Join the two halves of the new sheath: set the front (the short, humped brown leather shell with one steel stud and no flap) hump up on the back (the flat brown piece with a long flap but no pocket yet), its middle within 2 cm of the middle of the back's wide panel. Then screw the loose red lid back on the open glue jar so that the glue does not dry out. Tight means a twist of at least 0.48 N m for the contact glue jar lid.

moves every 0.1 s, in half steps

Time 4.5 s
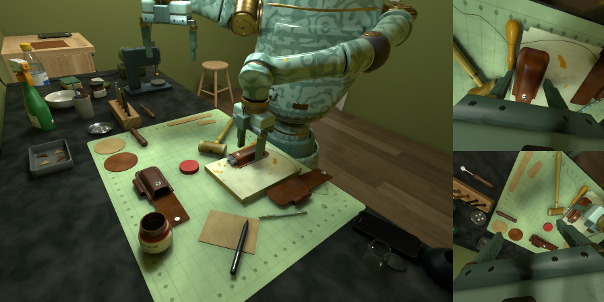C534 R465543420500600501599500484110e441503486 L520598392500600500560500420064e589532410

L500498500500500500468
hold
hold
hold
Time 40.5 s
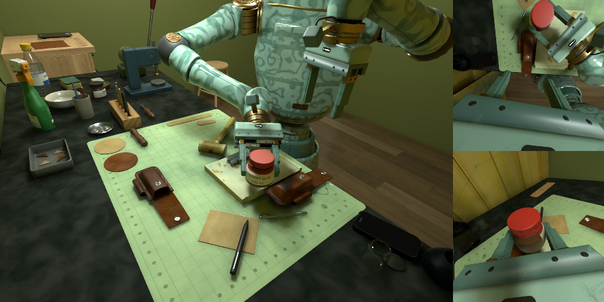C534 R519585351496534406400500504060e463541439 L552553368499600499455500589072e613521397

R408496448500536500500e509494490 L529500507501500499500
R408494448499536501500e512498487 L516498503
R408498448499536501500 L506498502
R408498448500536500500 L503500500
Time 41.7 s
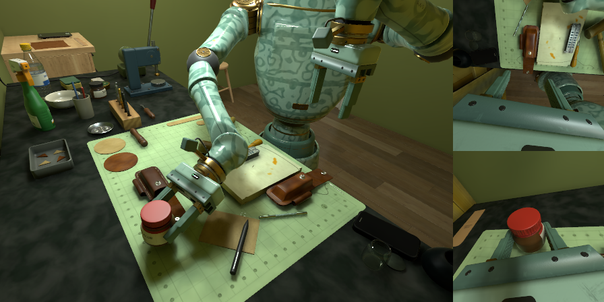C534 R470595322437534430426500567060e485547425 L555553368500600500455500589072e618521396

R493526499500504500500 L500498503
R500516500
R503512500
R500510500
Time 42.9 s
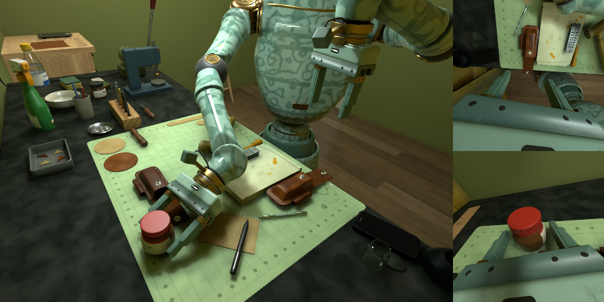C534 R470601322436534431426500568082e491551424 L555553368500600500455500589072e618521396

hold
R503496505
R511490512
R521478521e468484509
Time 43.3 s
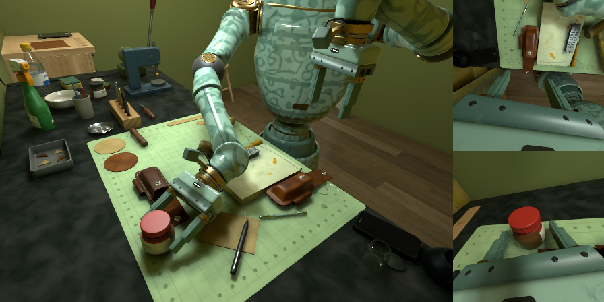C534 R471600324436534431426500568082e489551425 L555553368500600500455500589072e618521396

R529466531
R532452536
R535442539
R538436539
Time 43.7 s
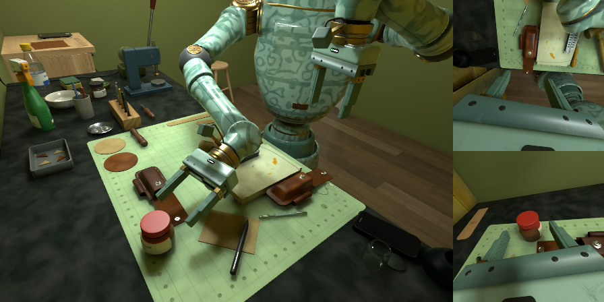C534 R478589332437534431426500568082e479547428 L555553368500600500455500589072e618521396

R536436537
R533438535
R527444530e483482504
R517460520
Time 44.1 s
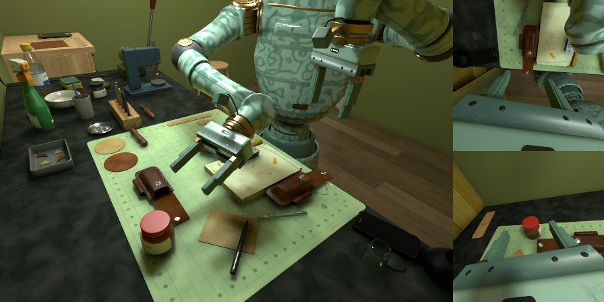C534 R485577339437534430426500567082e474543430 L555553369500600500455500589072e618521396

R509476511
R503488505
hold
hold
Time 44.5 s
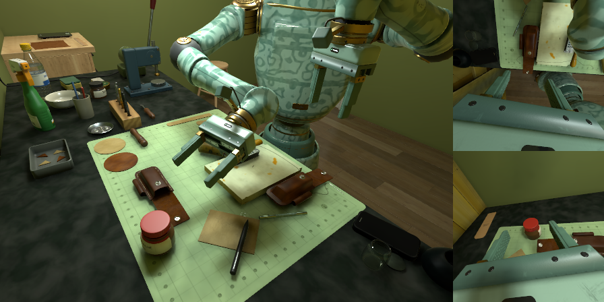C534 R485575339436534431426500568082e473542430 L555553368500600500455500589072e618521396

hold
hold
hold
hold
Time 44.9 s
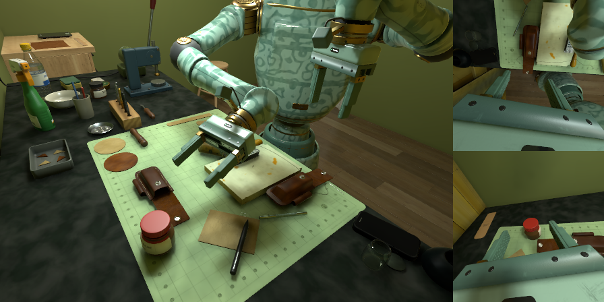C534 R485575339436534431426500568082e473542430 L555553368500600500455500589072e618521396

hold
hold
hold
hold
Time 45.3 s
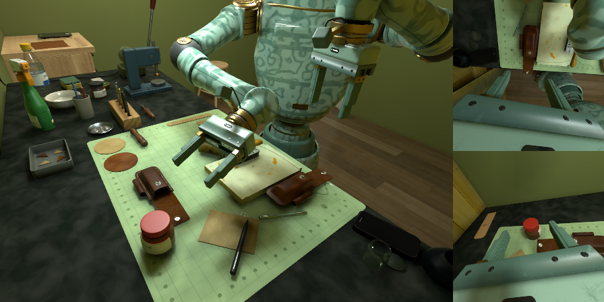C534 R485575339436534431426500568082e473542430 L555553368500600500455500589072e618521396

done
